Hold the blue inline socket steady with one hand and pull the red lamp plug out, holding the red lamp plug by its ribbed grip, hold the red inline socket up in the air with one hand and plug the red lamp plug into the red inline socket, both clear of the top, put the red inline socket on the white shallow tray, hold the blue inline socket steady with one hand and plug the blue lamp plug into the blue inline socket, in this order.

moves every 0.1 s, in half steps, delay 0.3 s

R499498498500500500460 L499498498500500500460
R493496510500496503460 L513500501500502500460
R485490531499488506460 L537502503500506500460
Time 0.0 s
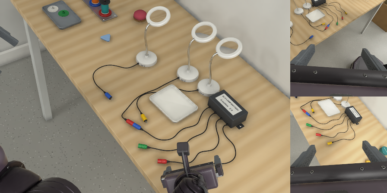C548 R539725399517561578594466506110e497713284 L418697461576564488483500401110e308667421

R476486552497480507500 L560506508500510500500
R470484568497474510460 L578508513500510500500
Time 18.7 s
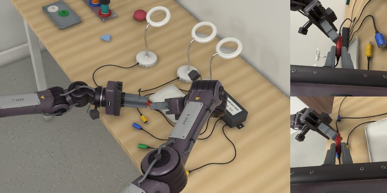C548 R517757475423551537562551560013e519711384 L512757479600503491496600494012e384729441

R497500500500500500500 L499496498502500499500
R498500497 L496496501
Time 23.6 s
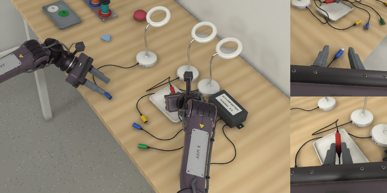C548 R535766496483559579598500522013e533727366 L478767503582554480477500403044e379717442

R499498498500502500500
R497498500
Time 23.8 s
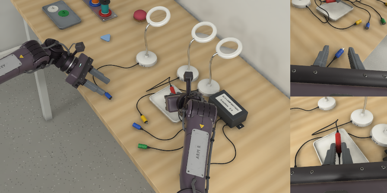C548 R535766496482559579598500522013e533727366 L478767503582554480477500403044e379717442

hold
R496498498
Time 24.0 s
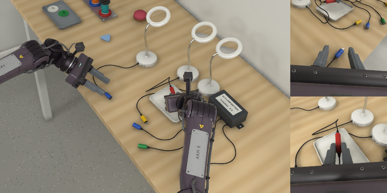C548 R535766495483559579598500522013e533727366 L478767502582554480477500403044e379717442

hold
R498504497 L499504496
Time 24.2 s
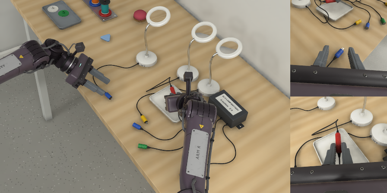C548 R535766496483559579598500521013e533727366 L478767502582554481477500403044e379717442

R498514497 L504516495501500502500
R498524497 L509528491
R498526497 L511530492500498500500
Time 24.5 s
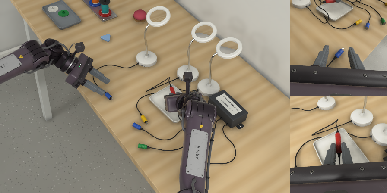C548 R535766496483559579598500521013e533727366 L478767502582554481477500403044e379717442

R498522497 L508524494500498500500
R498514497 L505514494
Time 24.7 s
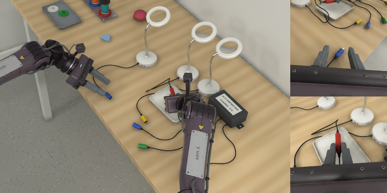C548 R535769495483559579598500521013e533728366 L479769502582555481477500403044e381718442

L501506494
R496500498
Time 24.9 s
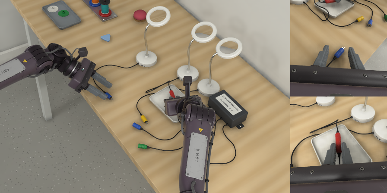C548 R535772495483559579598500521013e533729366 L480773502582555481478500403044e382720441

R497500500
hold
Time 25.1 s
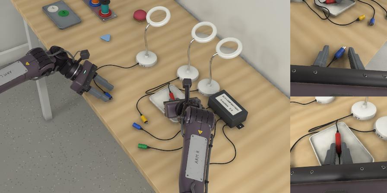C548 R535773495483559579598500521013e533730366 L481774502582555481477500403044e383721441

R498500497500498500514 L496498495500500500460
L496498495500500500460
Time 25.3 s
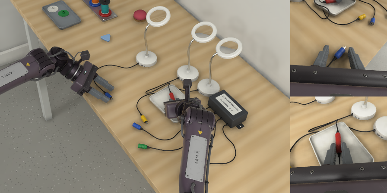C548 R535773495483559579598500521013e533730366 L481774502582555481477500403044e383721441

L495498496500500500460
hold
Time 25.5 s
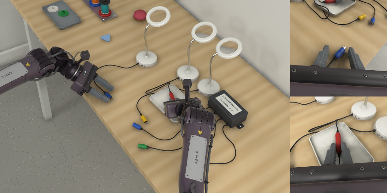C548 R535773495483559579598500521013e533730366 L481774502582555481477500403044e383721441

hold
R497498500 L498498497500500500471
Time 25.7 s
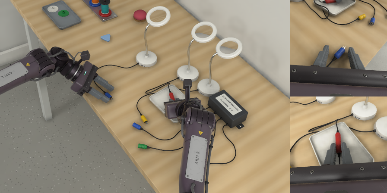C548 R535773495482559579598500522013e533730366 L481774501581555481477500403044e383721441

hold
hold
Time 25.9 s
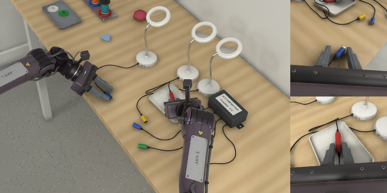C548 R535773495482559579598500522027e533730366 L481774502581555481477500403022e383721441

R499486496 L498486497
R499464491 L500464503
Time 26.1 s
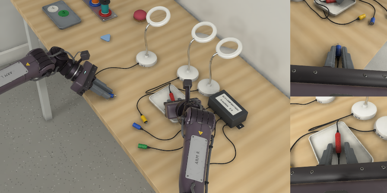C548 R535773495482559579598500522027e532730366 L481774502581555481477500403012e384721441

R490450480500494500500 L504450505508502494500
R474452464500482500500 L506452501519504489500
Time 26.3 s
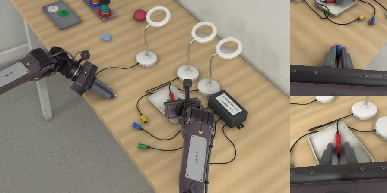C548 R535773495482559579598500522027e533730366 L481774502581555481477500403012e384721441

R458468456503470500500 L505462496528506485500
R450486455503464500500 L504480492533508484500
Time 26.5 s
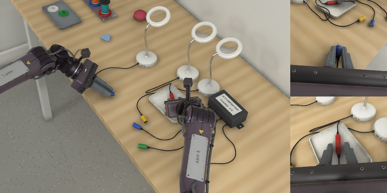C548 R535769494482559579597500523027e534728364 L482770503582555481477501403012e384719441

R448502456501464502500 L504492492532508482500
R448506456501462502500 L504494492532508482500
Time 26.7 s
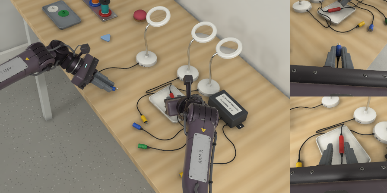C548 R532764490475559577595500531027e536726361 L483765503584552484475511404012e380716442

R447506454501462502500 L503492490532508482500
R449502453502462503500 L505492489532508482500
